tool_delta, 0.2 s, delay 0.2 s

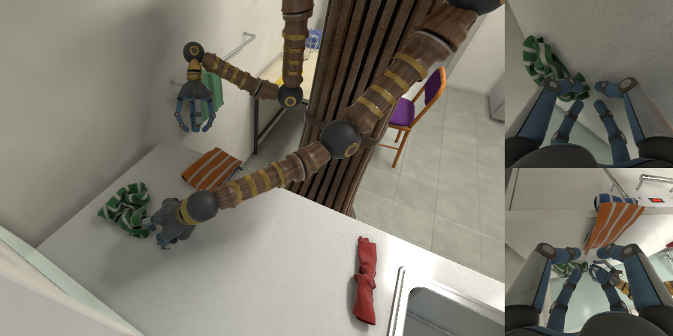R -225 653 797, -1 77 -64, 36 -59 -72, 48, tips 0 -34 179, 34 0 179, 0 34 179, -34 0 179. L -299 753 411, -62 76 20, 78 57 27, 38, tips 0 29 179, 29 0 179, 0 -29 179, -28 0 179. Camera 1701, 0 75 67, 100 0 0

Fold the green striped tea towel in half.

R500500500500500500499t500500500i500500500m500500500r500500500 L509491513500500500501i500500500m500500500r500500500
